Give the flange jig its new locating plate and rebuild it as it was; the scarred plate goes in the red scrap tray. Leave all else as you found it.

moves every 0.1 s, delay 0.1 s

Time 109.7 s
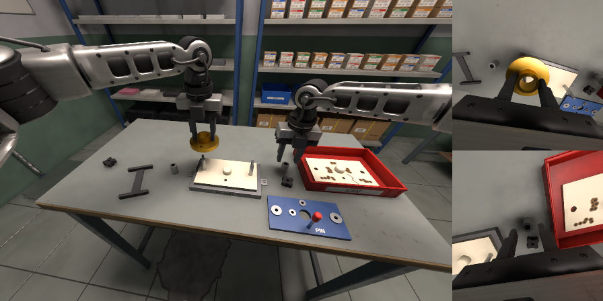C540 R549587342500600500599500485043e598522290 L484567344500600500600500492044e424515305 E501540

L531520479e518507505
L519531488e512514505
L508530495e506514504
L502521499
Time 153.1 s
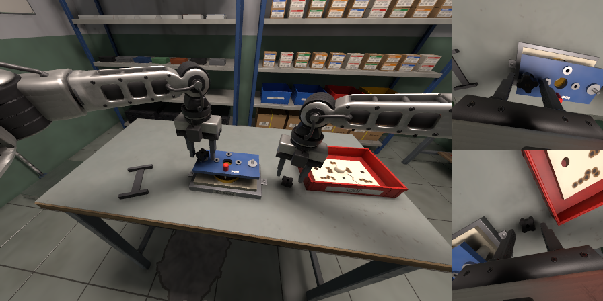C540 R546590327500600500592500460052e604522285 L480577337500600500600500491053e416522304 E501540

L500500500500443500500
L500500500500444500500
L500500500500444500500
L500500500500443500500
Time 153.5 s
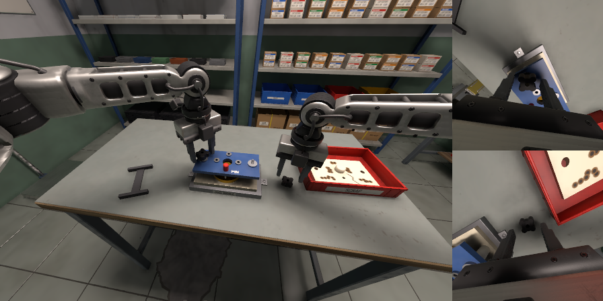C540 R546590327500600500592500460052e604522285 L480577337500600500572500569053e416521304 E501540

L500500500500443500500
L500500500501443500500e500493499
L500500500501444500500
L500500500500444500500
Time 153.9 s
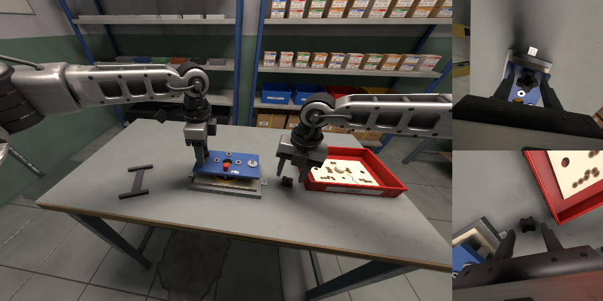C540 R546590327500600500592500460052e604522285 L480578337500600500494500600053e416519304 E501540

L500500500500443500500
L500500500500443500500e501494499
L500500500500444499500
L500500500500444499500
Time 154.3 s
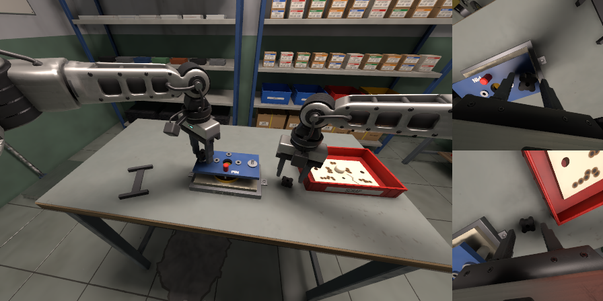C540 R546590327500600500592500460052e604522285 L480577337500600500415500553053e417517304 E501540

L500500500500443500500
L500500500500443500500e503491499
L500500500500443500500
L500500500500444500500
